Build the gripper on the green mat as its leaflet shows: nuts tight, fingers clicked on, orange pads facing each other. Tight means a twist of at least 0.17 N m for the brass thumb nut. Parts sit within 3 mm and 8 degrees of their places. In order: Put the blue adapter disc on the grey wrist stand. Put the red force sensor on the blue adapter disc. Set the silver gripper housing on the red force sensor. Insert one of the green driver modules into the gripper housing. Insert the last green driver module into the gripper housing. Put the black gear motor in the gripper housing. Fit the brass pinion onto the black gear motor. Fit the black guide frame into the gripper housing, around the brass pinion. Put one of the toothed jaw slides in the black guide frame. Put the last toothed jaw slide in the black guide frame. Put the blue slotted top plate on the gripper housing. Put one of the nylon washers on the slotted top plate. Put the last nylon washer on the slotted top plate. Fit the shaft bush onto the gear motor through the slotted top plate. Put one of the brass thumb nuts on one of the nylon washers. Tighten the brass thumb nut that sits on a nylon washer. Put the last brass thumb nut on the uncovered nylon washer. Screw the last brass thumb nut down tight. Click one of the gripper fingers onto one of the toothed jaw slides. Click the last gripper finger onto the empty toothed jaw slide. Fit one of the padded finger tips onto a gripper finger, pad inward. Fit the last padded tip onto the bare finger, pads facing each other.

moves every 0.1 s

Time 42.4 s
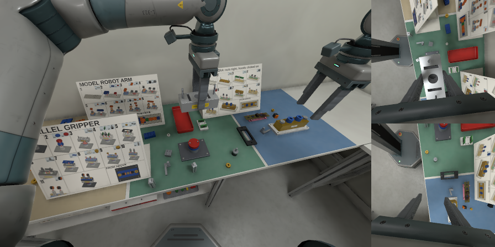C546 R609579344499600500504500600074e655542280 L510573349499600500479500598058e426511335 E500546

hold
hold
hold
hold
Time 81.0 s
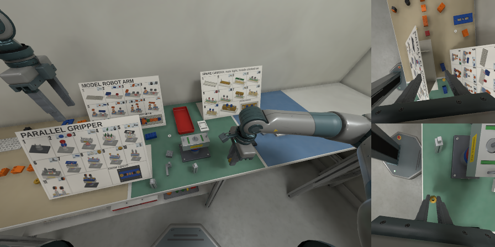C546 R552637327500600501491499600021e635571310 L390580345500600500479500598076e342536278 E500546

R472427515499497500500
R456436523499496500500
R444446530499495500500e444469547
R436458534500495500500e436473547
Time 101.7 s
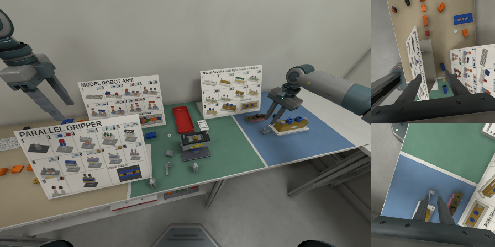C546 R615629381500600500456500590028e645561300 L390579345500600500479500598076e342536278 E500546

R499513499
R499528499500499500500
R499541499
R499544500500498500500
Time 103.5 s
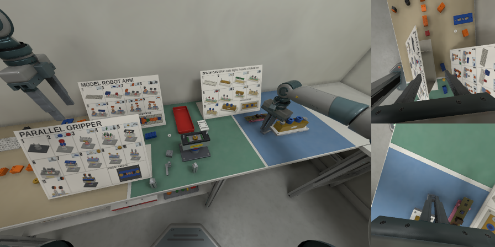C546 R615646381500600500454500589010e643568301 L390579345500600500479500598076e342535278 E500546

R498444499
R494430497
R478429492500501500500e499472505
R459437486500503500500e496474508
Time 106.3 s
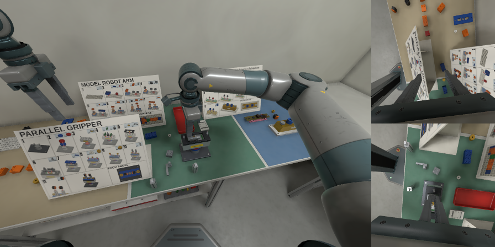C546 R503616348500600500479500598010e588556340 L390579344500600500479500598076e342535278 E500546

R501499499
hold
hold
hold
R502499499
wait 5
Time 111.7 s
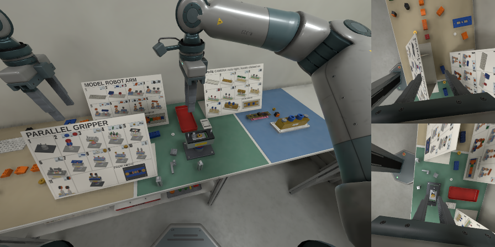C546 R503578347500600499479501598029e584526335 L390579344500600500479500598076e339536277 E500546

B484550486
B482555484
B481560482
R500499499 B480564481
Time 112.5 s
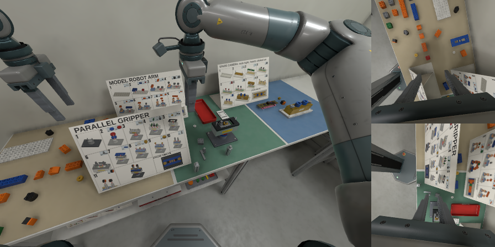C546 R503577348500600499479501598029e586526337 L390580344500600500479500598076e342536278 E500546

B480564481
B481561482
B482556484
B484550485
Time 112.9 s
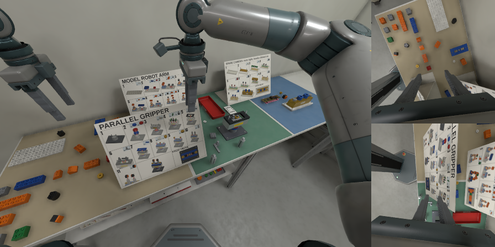C546 R504577348500600499479501598029e587526337 L391580345500600500479500598076e343535279 E500546

B486543487
B488536490
B491527492
B494519494
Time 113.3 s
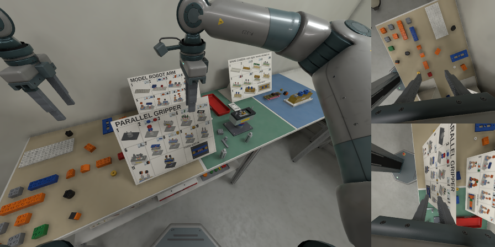C546 R504577348500600500479501598029e588526337 L391580345500600500479500598076e344535279 E500546

B497510497
hold
hold
hold
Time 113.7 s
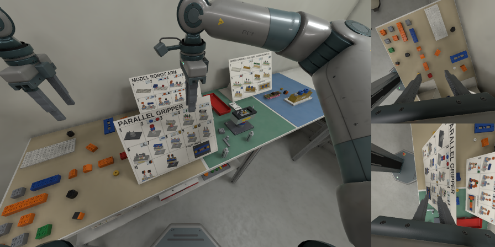C546 R504578348500600499479501598029e587526336 L391579345500600500479500598076e343535278 E500546

hold
hold
R513508503500509500500
R530519509500520500500
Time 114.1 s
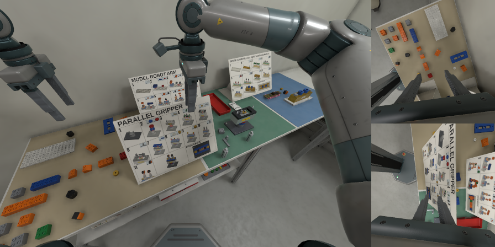C546 R504578348500600500480501598029e587526337 L390580344500600500479500598076e343536278 E500546

R550532516500534500500
R563541520500543500500
R569547522501549500500
R571551522501551500500
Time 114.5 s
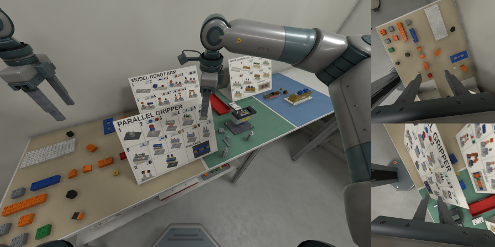C546 R521590354500600499522501598029e602533332 L391579344500600500479500598076e342535278 E500546

R569555521501550500500
R566559520500547500500
R561562519500542499500e541532478
R556561517500538499500
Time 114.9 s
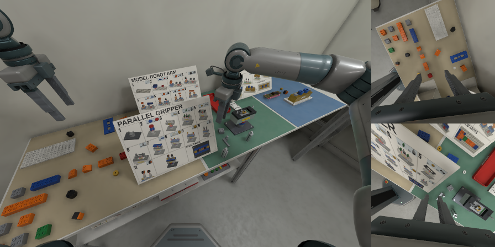C546 R542608361500600499569501573029e619544325 L390580344500600500479500598076e342536278 E500546

R547555514501532499500
R538548511501526500500
R528537508501520500500
R520526505501514500500
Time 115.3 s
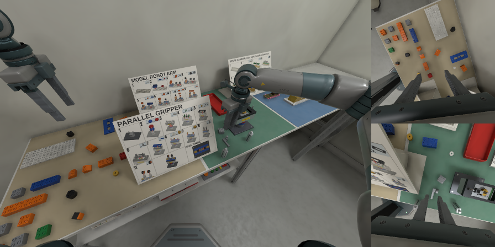C546 R554623365500600499587501550029e627552320 L390580344500600500479500598076e342536278 E500546

R512515503
R506508501
hold
R501500499500501500500
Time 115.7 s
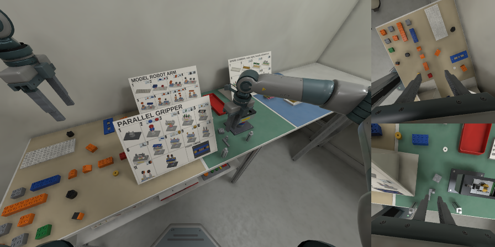C546 R558629366500600500591500541029e628554318 L390580344500600500479500598076e342536278 E500546

hold
hold
hold
R501514500
R500528501
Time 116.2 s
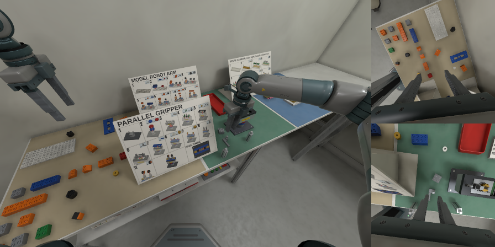C546 R558631366500600500591500541029e628555319 L390580345500600500479500598076e342536278 E500546

R500541501500499500500
R500543501
R501537500
R501528499
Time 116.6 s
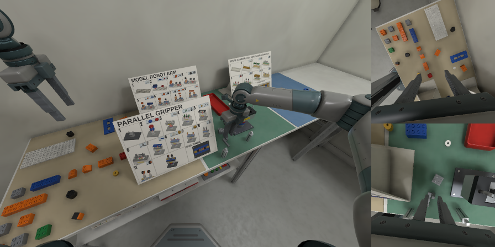C546 R558643367500600499591500541029e627562319 L390580344500600500479500598076e342536278 E500546

R501517499
hold
R500503499
L501499499
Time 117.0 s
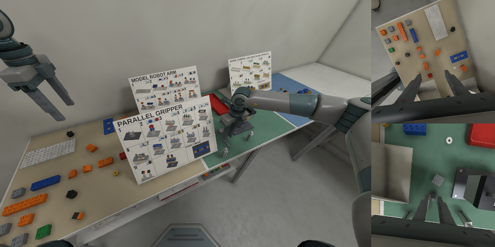C546 R558647367500600500591500541029e627564319 L390580344500600500479500598076e342536278 E500546

hold
R501499499500500500472
hold
hold
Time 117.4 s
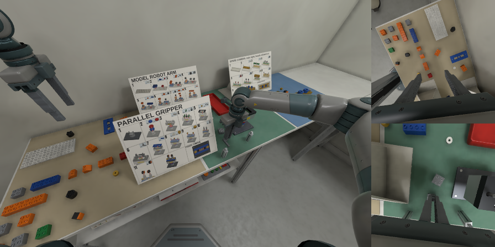C546 R558647367500600499591500541010e627564319 L390580344500600500479500598076e342536278 E500546

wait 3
R500485499e499490502
R500468499e500482502
R500446500e502471501
R502430501500502500500e502465501
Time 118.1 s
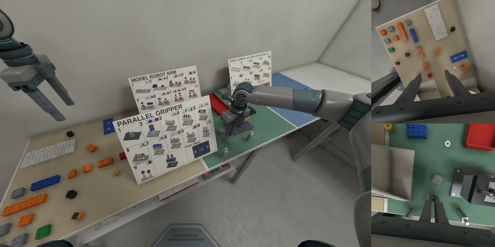C546 R558640367500600500591500541010e627559319 L390580344500600500479500598076e342536278 E500546

R507423506500509500500e502461499
R515423512500520500500
R526431523500534500500
R534442530500545500500
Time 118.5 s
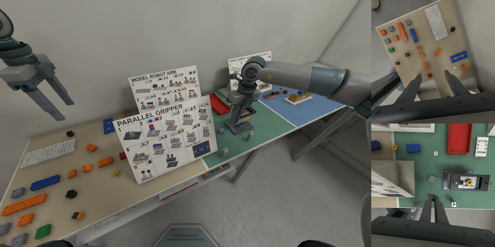C546 R560618370500600500595500530010e629547318 L390579344500600500479500598076e342535278 E500546

R539457535500552500500
R540471536500555499500
R540483536500556499500
R540489536501556499500
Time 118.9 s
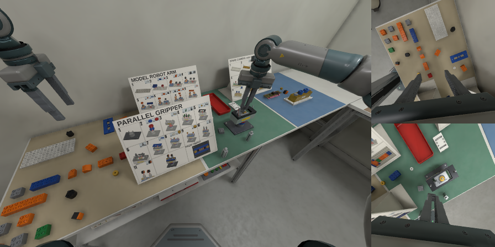C546 R574604382500600499594500467010e629542317 L390579345500600500479500598076e342535278 E500546

R539494535501555499500
R537497533501553499500e491496507
R532504528501547499500
R525511522501538499500
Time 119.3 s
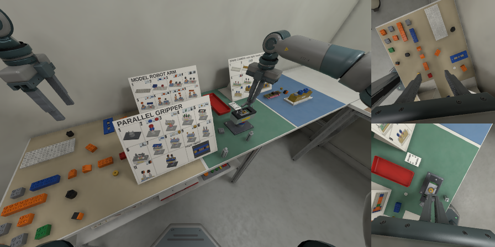C546 R585603393500600499559499420010e627541319 L390579344500600500479500598076e342535278 E500546

R518521516501524499500
R512529510
R507530505
R504526501501502500500
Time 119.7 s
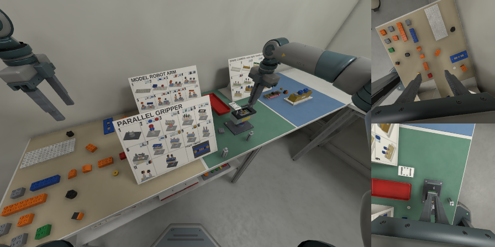C546 R590610397500600499542499409010e626545320 L390579344500600500479500598076e342535278 E500546

R502516499
hold
R500501499500500500500
hold
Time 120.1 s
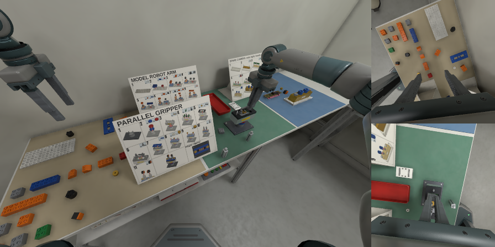C546 R591616398500600500540500409010e626547320 L390579344500600500479500598076e342535278 E500546

hold
hold
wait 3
R499500498500499500500
R498501498
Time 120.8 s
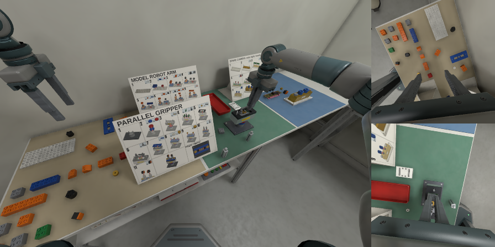C546 R590616398500600500541500409010e626547320 L390579344500600500479500598076e342535278 E500546

R498502498500499501500
R499502498
R500502498
R501502499
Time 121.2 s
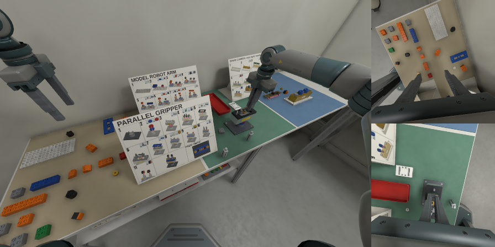C546 R590617398500600500542500409010e626548320 L390579344500600500479500598076e342535278 E500546

R500503499
R500503499
hold
hold
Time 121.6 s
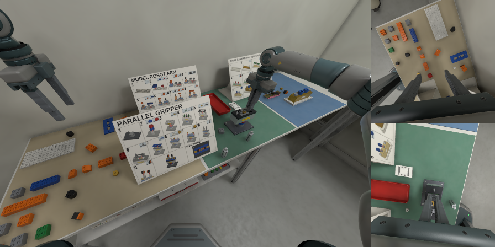C546 R590618398500600500542500409010e626548320 L390579344500600500479500598076e342535278 E500546

hold
hold
R501504499
R502509499
R502509499
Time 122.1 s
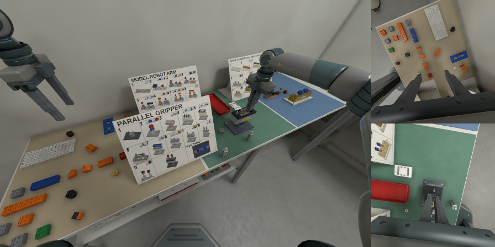C546 R590620398500600500542500409010e626549320 L390579344500600500479500598076e342535278 E500546

hold
hold
hold
R501501499500500500519
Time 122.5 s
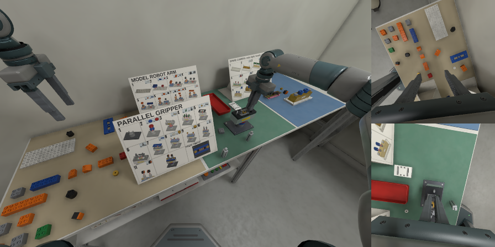C546 R590620398499600500542500409010e626550320 L390579344500600500479500598076e342536278 E500546

hold
hold
hold
hold
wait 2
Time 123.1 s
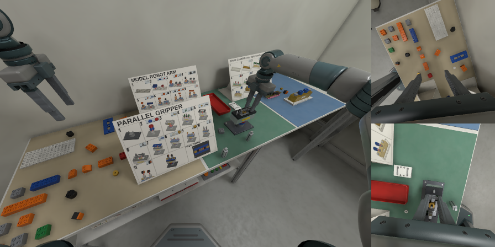C546 R590621398500600500542500409029e626550320 L390579344500600500479500598076e342535278 E500546

R501485498 L498509510500508500500
R502470494 L495521522500517500500
R506453481 L491536536500529500500
R512445465 L488547546500536500500
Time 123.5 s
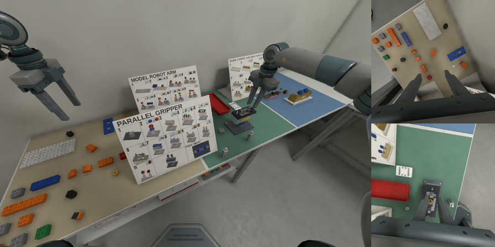C546 R591612395500600500542500409029e628546319 L389587352500600500499500600076e343537281 E500546

R519446447 L487553552501542500500
R524451435e542479454 L486555555501544501500e517514536
R526456428 L486556557501545501500
R527459425499500500500 L485556557501545501500
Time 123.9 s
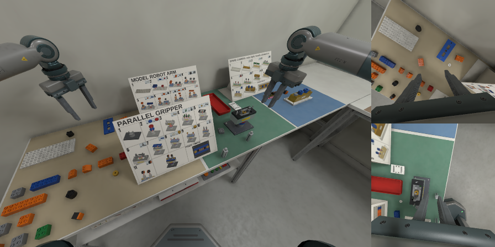C546 R598596376500600501542501409029e641540305 L384604370500600499545501589076e348542291 E500546

R527461426 L485555556502543501500
R525462429 L486553553502541500500
R522466436 L487547547502537500500
R519471444 L489540540501532501500
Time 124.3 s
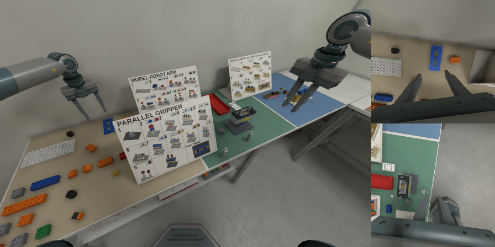C546 R606585354500600501542501409029e652537287 L380621386501600499579500561076e355549303 E500546

R515477455 L492531531501525501500
R512482466 L494523524502519501500
R508489478 L496514515502512501500
hold
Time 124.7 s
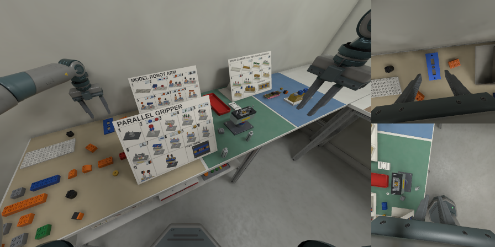C546 R609579344500600500542500409029e657538278 L378628394500600500590500544076e361553310 E500546

hold
hold
L500500499500500500500
hold
L500499499
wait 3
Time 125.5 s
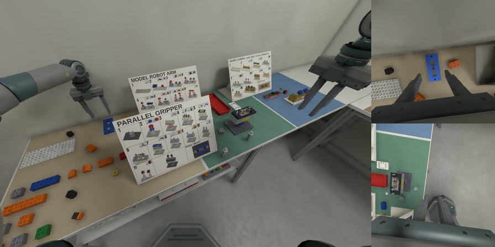C546 R609579344500600500542500409029e657538278 L378629395500600500590500543076e361553311 E500546

R499499499
L499499499
hold
R499499498
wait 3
L501511499
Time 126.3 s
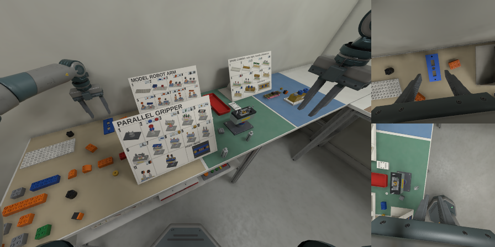C546 R609579343500600500542500409029e657538278 L377629395500600500590500543076e362553311 E500546

L501524499
L501540499
L501547499
L501548498
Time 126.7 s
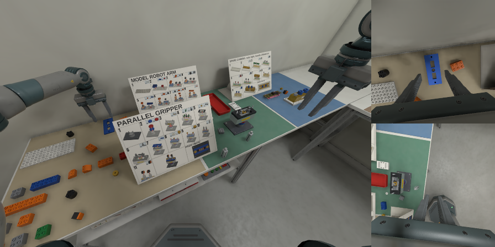C546 R609579343500600500542500409029e657538278 L378639395500600500590500543076e362558311 E500546

L501542499
L500532499
L500522499e506509505
L500513499
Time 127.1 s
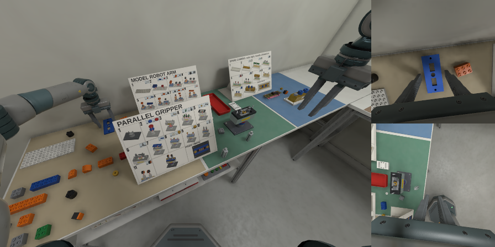C546 R609579343500600500542500409029e657538278 L378651394500600500590500543076e364564312 E500546

hold
hold
hold
hold
L500499499500500500460
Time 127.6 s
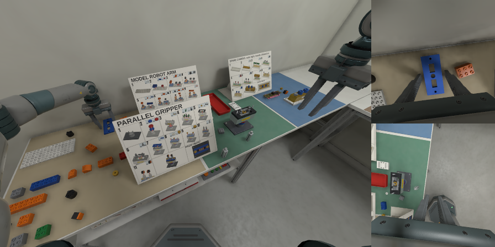C546 R609579343500600500542500409029e657537278 L378653395500600500590500543076e364564313 E500546

L500499499500500500460
L500499499500500500460
L500499498500500500490
L500499498500500500490
L500499498500500500490
hold
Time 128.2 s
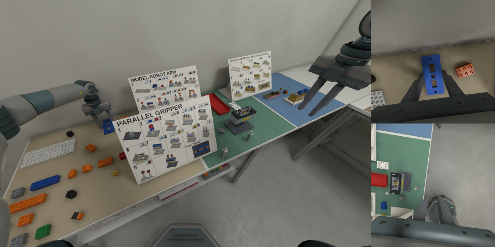C546 R609579343500600500542500409029e657537278 L378653394500600500590500543058e364564313 E500546

L500499499
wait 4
L500484499
L500466499
L502442499
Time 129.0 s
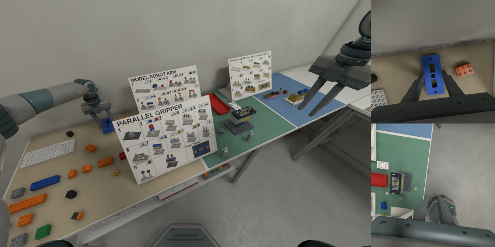C546 R609579343500600500542500409029e657537277 L378649394500600500590500543058e364562312 E500546

L506426497500499500500
L519421492500494500500
L535424487500487500500
L552434482500480500500
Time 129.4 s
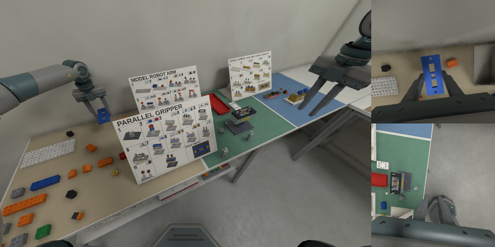C546 R609579343500600500542500409029e657538278 L383626393500600501588500548058e361552310 E500546

L564443478499476499500e506473505
L571450476499473499500e510474508
L574453475499472499500e514473511
L575454475499472499500
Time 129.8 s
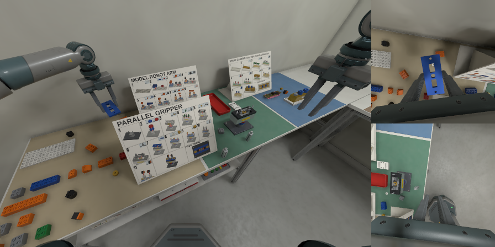C546 R609579343500600500542500409029e657538278 L403609387500600501571500570058e362543311 E500546

L575454475499472499500
L575454474500472499500
L576454475500472500500
L576454474500472500500
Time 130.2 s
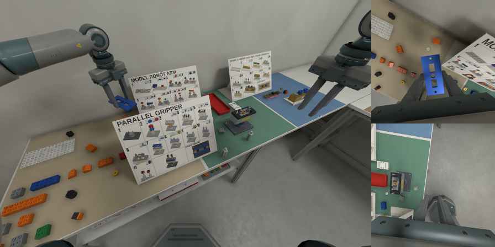C546 R609579343500600500542500409029e657538278 L427595379500600501547499588058e369535316 E500546

L577456475499472499500e540468523
L578461474499471499500
L580468473500470499500
L582478472500469499500
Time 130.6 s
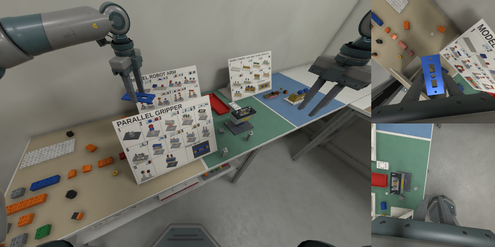C546 R609579343500600500542500409029e657538278 L452582371500600500517500599058e382524323 E500546

L583485472500469499500
L582490472500469499500e559478522
L579492474500470499500e560478519
L571494476500473499500e556480515
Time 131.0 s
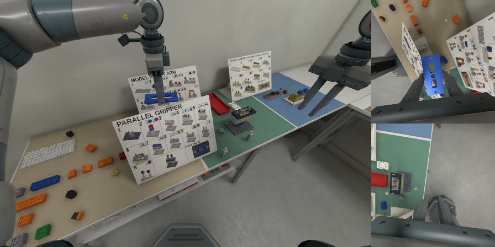C546 R609579343500600500542500409029e656538278 L478578363499600500483500598058e400517330 E500546

L560494479500477499500
L546496483500482499500
L534496487500486499500
L520497492
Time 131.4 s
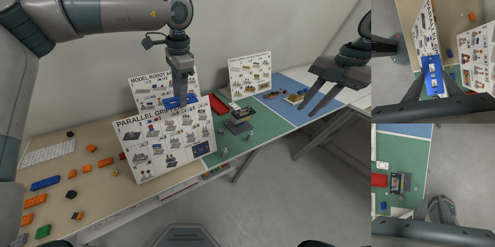C546 R609580343500600500542500409029e656538278 L495577357500600500461500592058e413513333 E500546

hold
hold
L500499498
hold
hold
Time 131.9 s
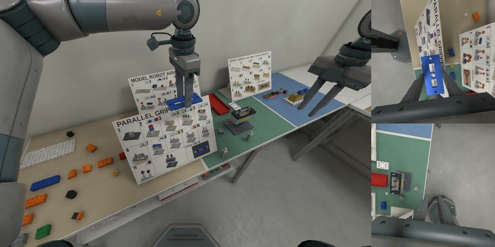C546 R609579343500600500542500409029e656538278 L498577356500600500458500591058e416512333 E500546

B501498500
B504491500
B509482500
B513472500
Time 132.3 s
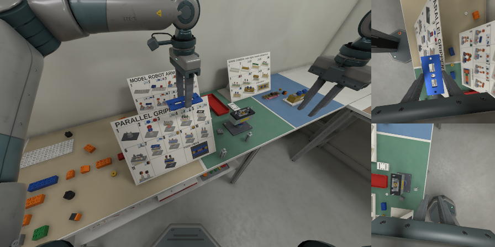C546 R609579344500600500542500409029e659538279 L499577356501600500458500591058e418512334 E500546

R503501501500500500500 L503500501500500501500 B517463500
B521455500
B524449500
B526444499
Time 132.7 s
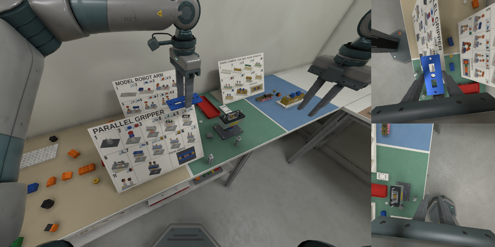C546 R609579344500600500542500409029e657538278 L498577357500600500458500591058e416512333 E500546

B528440499
B529437500
B530437500
B529438500
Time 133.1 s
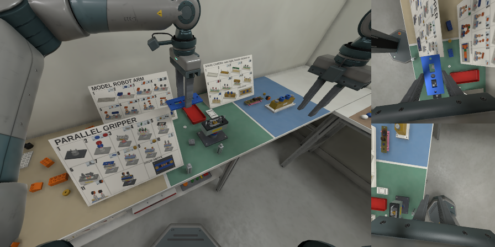C546 R609579344500600500542500409029e656538278 L498577356500600500458500591058e416512333 E500546

B528441499
L497498498 B526444500
B523450500
B519457500
